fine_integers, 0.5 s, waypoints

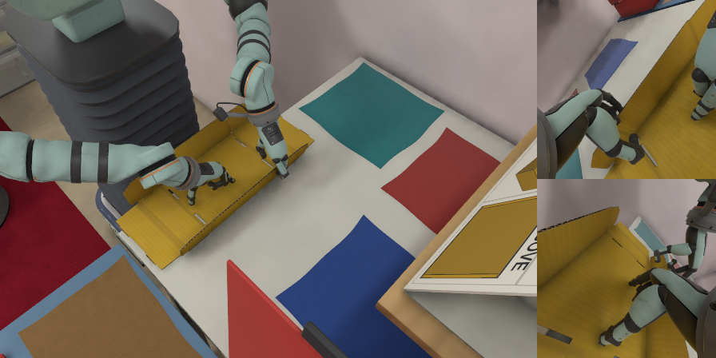R 455 -57 10, 0 -1 -100, 19 98 -1, 62, tips 13 -11 102, 13 91 103, 5 37 62. L 518 62 42, -11 2 -99, -98 15 11, 27, tips 13 -12 90, 13 -66 91, 5 -37 62. Base. Camera 915 -334 780, -42 41 -81, 71 71 -1
45539,-5733,1041,-2917,-31237,121,6154,1267,-1052,10237,1277,9060,10312,528,3663,6234,51848,6226,4238,19928,-23316,-1329,2672,1320,-1191,9025,1324,-6568,9109,534,-3679,6199,0,0,0

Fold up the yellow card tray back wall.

45539,-5784,402,-2950,-31225,-36,4662,1390,-588,10266,1261,9260,10110,529,3672,6234,53222,6220,3556,19465,-22764,-2444,2636,1312,-1190,9019,1328,-6648,9113,527,-3589,6259,5,-1,-1
